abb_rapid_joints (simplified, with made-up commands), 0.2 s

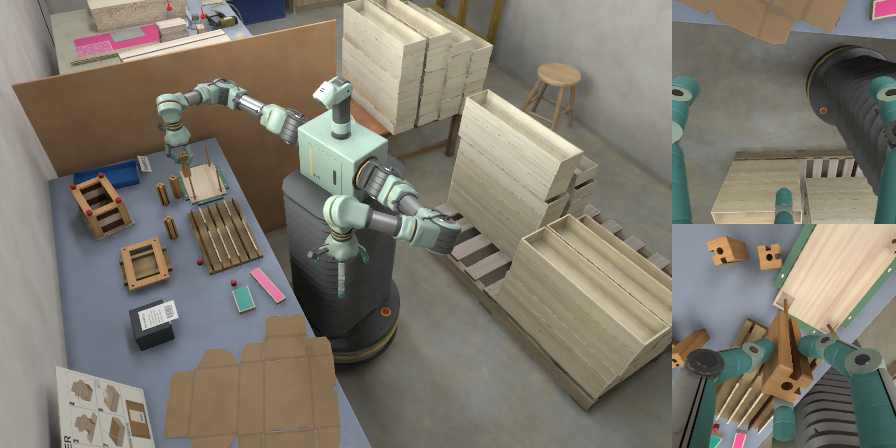R joints 124 85 -107 103 -133 134 -11, 363 -522 222, 0 0 -100, -94 34 0, 26, tips 0 -18 147, 20 11 148, -19 11 148. L joints 128 65 -99 111 -117 137 -79, 382 353 320, 0 0 -100, 24 -97 0, 142, tips 0 82 147, 71 -41 147, -71 -41 147. Torso joints 308. Base. Camera 1040 986 1444, -50 -49 -72, -71 71 0
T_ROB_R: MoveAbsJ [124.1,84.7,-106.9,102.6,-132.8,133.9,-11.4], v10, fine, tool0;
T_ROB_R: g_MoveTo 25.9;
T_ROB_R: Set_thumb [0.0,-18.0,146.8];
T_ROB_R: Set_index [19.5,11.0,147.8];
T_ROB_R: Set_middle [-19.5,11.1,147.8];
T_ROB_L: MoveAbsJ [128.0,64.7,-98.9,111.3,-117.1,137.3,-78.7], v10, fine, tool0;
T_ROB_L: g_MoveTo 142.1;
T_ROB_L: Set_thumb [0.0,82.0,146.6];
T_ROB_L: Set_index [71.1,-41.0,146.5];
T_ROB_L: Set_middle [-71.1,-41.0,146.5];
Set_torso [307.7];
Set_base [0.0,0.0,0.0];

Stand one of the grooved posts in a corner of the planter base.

T_ROB_R: MoveAbsJ [123.6,84.1,-107.5,101.5,-132.4,134.6,-12.2], v30, fine, tool0;
T_ROB_R: g_MoveTo 11.0;
T_ROB_R: Set_thumb [0.0,-7.9,142.2];
T_ROB_R: Set_index [7.5,3.5,142.8];
T_ROB_R: Set_middle [-7.5,3.5,142.8];
Set_base [0.1,0.0,0.0];
